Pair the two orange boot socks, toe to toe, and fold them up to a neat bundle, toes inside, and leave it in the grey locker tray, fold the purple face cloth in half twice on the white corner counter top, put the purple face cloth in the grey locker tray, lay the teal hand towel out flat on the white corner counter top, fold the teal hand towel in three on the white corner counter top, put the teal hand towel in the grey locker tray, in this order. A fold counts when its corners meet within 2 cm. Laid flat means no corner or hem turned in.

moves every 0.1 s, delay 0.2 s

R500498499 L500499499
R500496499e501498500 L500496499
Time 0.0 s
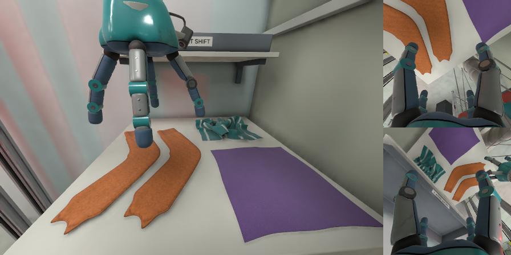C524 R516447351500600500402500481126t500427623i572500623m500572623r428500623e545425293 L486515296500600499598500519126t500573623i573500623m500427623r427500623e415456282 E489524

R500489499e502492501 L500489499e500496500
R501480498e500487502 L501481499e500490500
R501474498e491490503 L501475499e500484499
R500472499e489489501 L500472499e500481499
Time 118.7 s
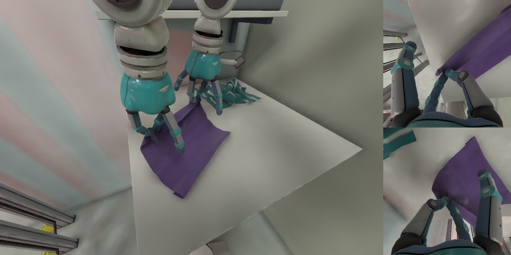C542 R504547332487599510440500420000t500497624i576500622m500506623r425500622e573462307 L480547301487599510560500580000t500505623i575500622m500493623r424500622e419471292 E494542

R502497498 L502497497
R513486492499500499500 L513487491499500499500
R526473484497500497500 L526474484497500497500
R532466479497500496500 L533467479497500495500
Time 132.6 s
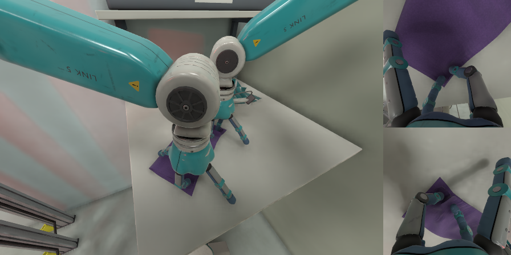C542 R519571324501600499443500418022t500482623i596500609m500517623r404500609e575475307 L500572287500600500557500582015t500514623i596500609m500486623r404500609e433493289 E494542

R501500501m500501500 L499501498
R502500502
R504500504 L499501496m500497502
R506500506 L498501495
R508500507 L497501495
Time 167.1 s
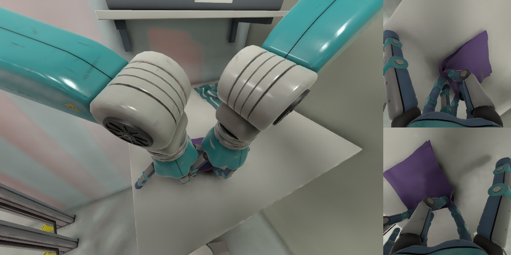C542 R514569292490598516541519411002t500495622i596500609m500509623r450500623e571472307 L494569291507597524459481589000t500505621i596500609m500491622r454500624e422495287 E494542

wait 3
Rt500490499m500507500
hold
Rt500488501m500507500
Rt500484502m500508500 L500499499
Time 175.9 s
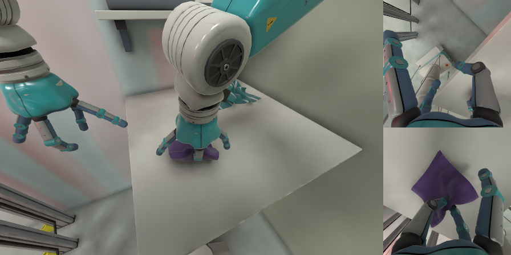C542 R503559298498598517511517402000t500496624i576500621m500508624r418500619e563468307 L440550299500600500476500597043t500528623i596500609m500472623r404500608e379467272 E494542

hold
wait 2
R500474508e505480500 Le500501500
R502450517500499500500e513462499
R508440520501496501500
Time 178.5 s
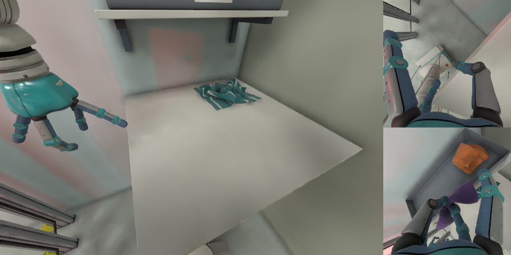C542 R526453366477570568527571435000t500495625i575500621m500507623r422500621e598425290 L440550299500600500476500597043t500528623i596500609m500472623r404500608e379467272 E494542

R478509555510501501500
R479514551509501501500
R481519544508501501500
R485524533507501501500
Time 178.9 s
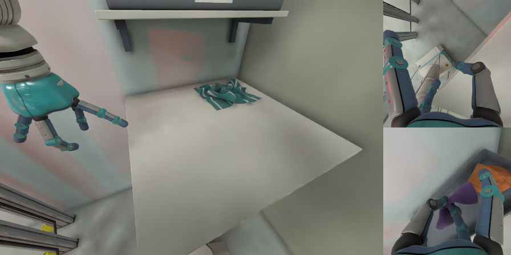C542 R517455390477559577525580446000t500495625i575500621m500507623r422500621e581433299 L440550299500600500476500597043t500528623i596500609m500472623r404500608e379467272 E494542

R490527520505500500500
R497526504501500499500
R503522491496500498500t500531475
R507519482492501498500 L500498498
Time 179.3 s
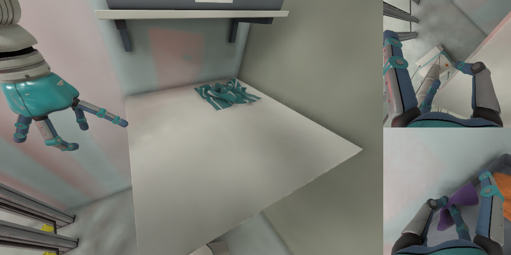C542 R510465406477552583524585453000t500495625i575500621m500507623r422500621e567444304 L440550299500600500476500597043t500528623i596500609m500472623r404500608e379467272 E494542

R508519478490501497500
R508521479487500495500
R507523482485500494500
R506523484484501494500
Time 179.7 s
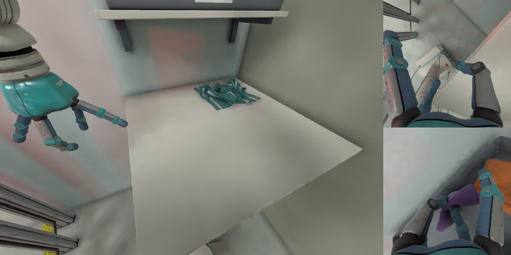C542 R513475400480560577526579445000t500495625i575500621m500507623r422500621e572444304 L440550299500600500476500597043t500528623i596500609m500472623r404500608e379467272 E494542

R506522484483501494500
R506519484481501493500
R506516485481501493500 L500499499
R503509490488501496500
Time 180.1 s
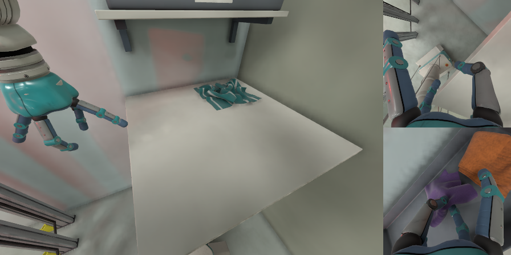C542 R516486393487578561532562428000t500495625i575500621m500507623r422500621e571446305 L440550299500600500476500597043t500528623i596500609m500472623r404500608e379467272 E494542

R501502495
R501498498
R501497499500500499500
hold
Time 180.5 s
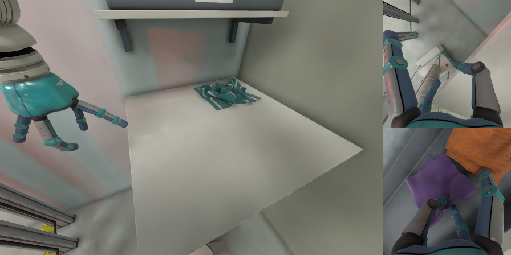C542 R518491388493588546535546418000t500495625i575500621m500507624r422500621e565448305 L440550299500600500476500597043t500528623i596500609m500472623r404500608e379467272 E494542

hold
hold
hold
hold
R500498498
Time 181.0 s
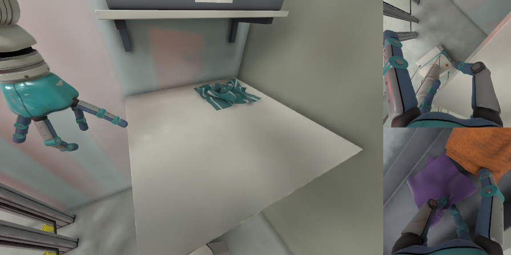C542 R518491388494588546535545418000t500495625i575500621m500507624r422500621e564448305 L440550299500600500476500597043t500528623i596500609m500472623r404500608e379467272 E494542

R501498498
hold
hold
hold
hold
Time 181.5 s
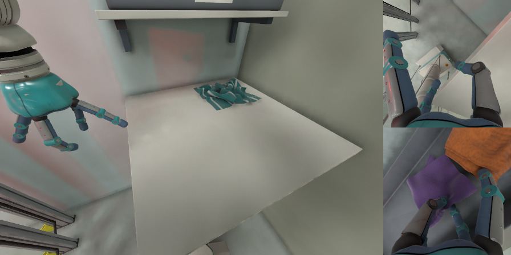C542 R518491388494588546535545418000t500495625i575500621m500507624r422500621e564448305 L440550299500600500476500597043t500528623i596500609m500472623r404500608e379467272 E494542

hold
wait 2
R498485504505499503500
R496472509509499506500
R496465510510499507500
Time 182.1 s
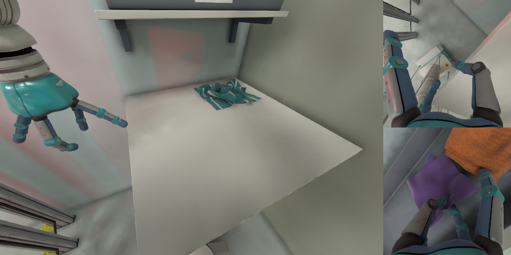C542 R518490388493588547535546418000t500495625i575500621m500507624r422500621e564448305 L440550299500600500476500597043t500528623i596500609m500472623r404500608e379467272 E494542

R495466509510499506500
R495465508510499507500
R496465507509498507500
R497464505508498507500
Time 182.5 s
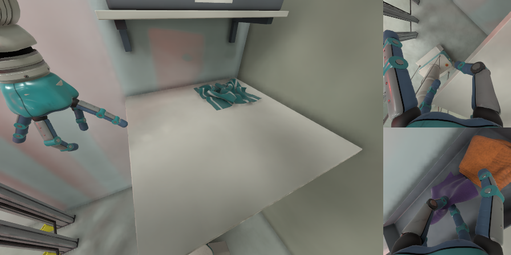C542 R515476393484579559531561427000t500495625i575500621m500507623r422500621e567444304 L440550299500600500476500597043t500528623i596500609m500472623r404500608e379467272 E494542

R497466503507499507500
R498478501505499504500
hold
R500498500
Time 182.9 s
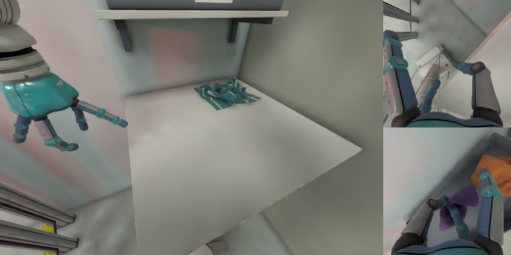C542 R514462396475570567526571435000t500495625i575500621m500507623r422500621e569440303 L440550299500600500476500597043t500528623i596500609m500472623r404500608e379467272 E494542

hold
hold
hold
hold
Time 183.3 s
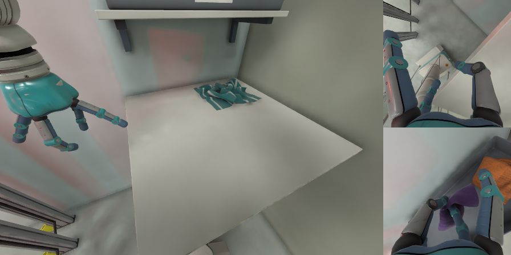C542 R514462396475569567526572436000t500495625i575500621m500507623r422500621e569439303 L440550299500600500476500597043t500528623i596500609m500472623r404500608e379467272 E494542

hold
hold
hold
hold
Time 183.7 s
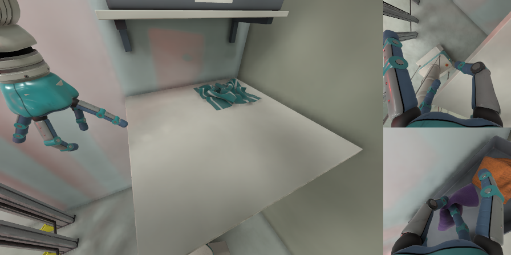C542 R514462396475569567526572436000t500495625i575500621m500507623r422500621e569439303 L440550299500600500476500597043t500528623i596500609m500472623r404500608e379467272 E494542

hold
hold
hold
hold
